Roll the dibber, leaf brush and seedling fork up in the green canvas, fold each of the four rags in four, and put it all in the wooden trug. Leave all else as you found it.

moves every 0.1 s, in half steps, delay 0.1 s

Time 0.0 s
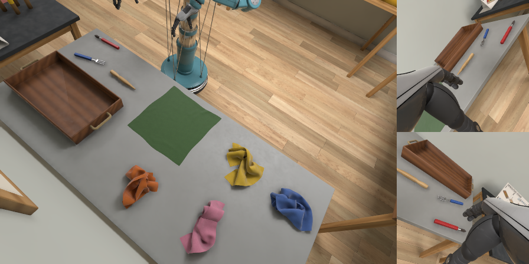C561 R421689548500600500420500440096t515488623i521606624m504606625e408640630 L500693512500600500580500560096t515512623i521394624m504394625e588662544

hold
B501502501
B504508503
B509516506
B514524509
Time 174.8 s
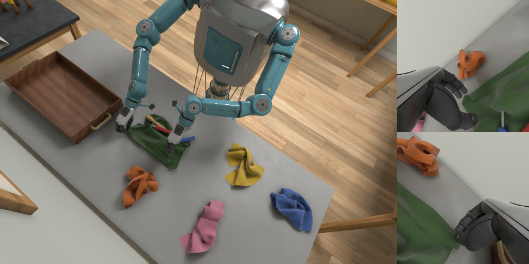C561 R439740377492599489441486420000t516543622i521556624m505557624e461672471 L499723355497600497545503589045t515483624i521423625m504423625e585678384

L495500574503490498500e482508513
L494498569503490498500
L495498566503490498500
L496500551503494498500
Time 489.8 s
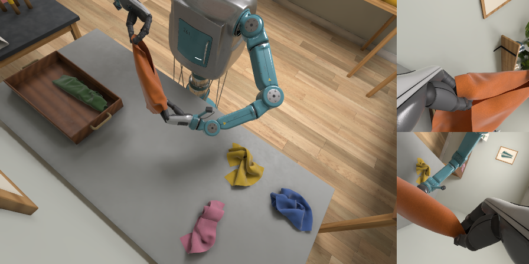C561 R464620394490542410599497488000t512538625i520546624m503547626e429586507 L486675378437483576577500563000t515456625i523450626m505453626e596671389

R491510504500524483500 L511490492493486490500
R491512504500524480500 L513490490493486490500
R491512504500522480500 L514490492494486492500
R491512504500522480500 L511490492493484490500
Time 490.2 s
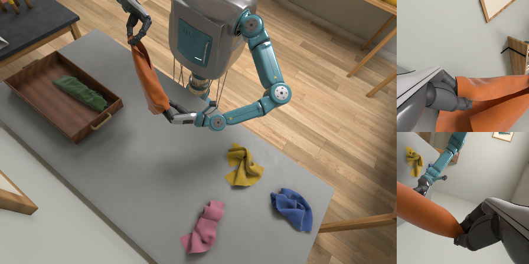C561 R462622395481545413595485471000t512538625i520546624m503547626e426588509 L488674375429492570570498571000t515456625i523450626m505454626e602668390

R491512504500524477500 L510490493491484492500
R494514505500524477500 L511490492491486492500
R492514503500524477500 L511490492493486490500e524470502
R492514503500524480500 L511490492492484489500e523466500
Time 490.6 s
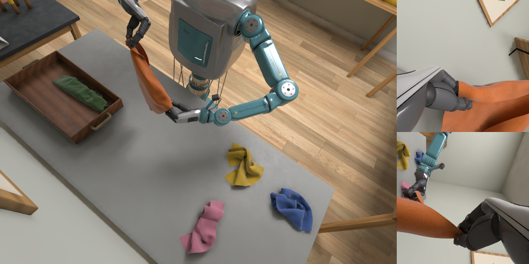C561 R460625396474549417585471456000t512538625i520547624m503547626e420593510 L490672373422500562562498578000t515456625i523450626m505454626e607664391

R492514503499526478500 L511490494492484489500e522468503
R494514505500526477500 L511490494493484490500e521474504
R494514505500526477500e484530485 L511490494493484490500
R494516502500524477500e487528482 L511490494492484489500
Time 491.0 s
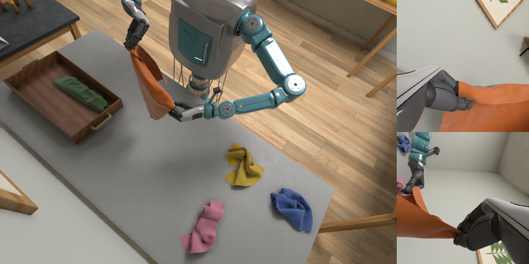C561 R458628397467554422570458442000t513538625i520547624m503547626e416599508 L492670372415510552552499585000t515457625i523450626m505454626e612657391

R494514502499526478500 L509488496490484490500
R497516502499526478500 L508488497490488487500
R497516502500526477500 L508490497491492484500
R494516502500526477500 L508488494490494483500
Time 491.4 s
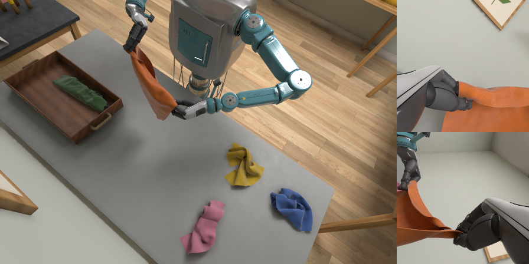C561 R457631398462559429550448430000t513538625i521547624m503547626e414604504 L494668371412520543544500590000t515457625i523450626m505454626e615652392

R494514502500526477500 L508490494491494482500
R497514502500526477500 L508488494491494482500e506454501
R497516502500526477500 L509490496490494483500e500460500
R497516502499524478500e512500476 L508492497490494483500e501462502
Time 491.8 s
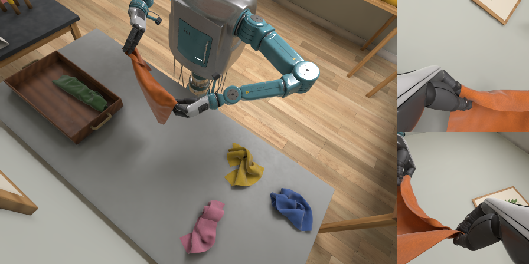C561 R456635399461566437527442423000t513538625i521547625m504547626e415606499 L496667369413534537539501592000t515456625i523450626m505454626e616641392

R496514501499524478500e505496486 L506488495490494483500e498462501
R496516501502526479500e512498476 L505490496491494482500e499472498
R496518501502526479500 L505490496491494482500e498482501
R497516500502526479500 L504490499492494483500e498486501
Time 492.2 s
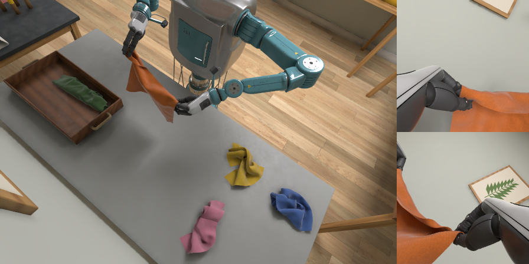C561 R455638399461573444503440420000t514538625i521548625m504547626e417606495 L497665368417547530535502594000t515456625i523449626m505454626e616634392

R496516501500524480500 L504490499491494484500
R496516501500524480500 L503488498491494484500
R496516501500522480500 L503490498491496484500
R496514501500520477500 L503490498491498484500
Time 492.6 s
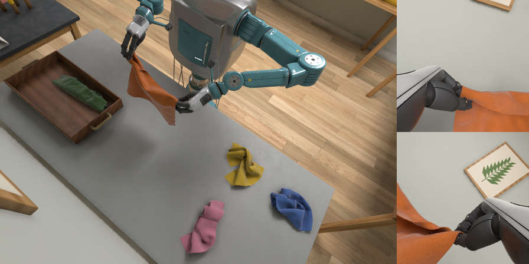C561 R454642400463579451480442421000t514538625i521548625m504546626e419607490 L499663367422558523532504595000t515456625i523449626m505454626e615631392

R496514501500518477500 L503490498491498484500
R497516502502512476500 L500490497489502486500
R494516502502506473500 L500492497489506486500
R491516502504504472500 L500492497489508486500
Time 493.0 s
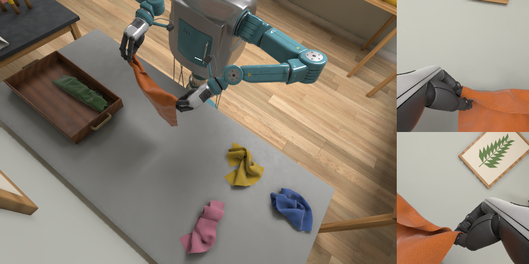C561 R453645400472585455462447424000t514538625i521548625m504546625e420610487 L499662367429568519533507594000t515456625i523449626m505454626e614627392

R491516502504502472500 L502490499489508486500
R494516502502502473500 L502490499489508486500e496494498
R494514502501502474500 L502490499490508487500
R496514501502502476500e488514511 L500492497490508487500
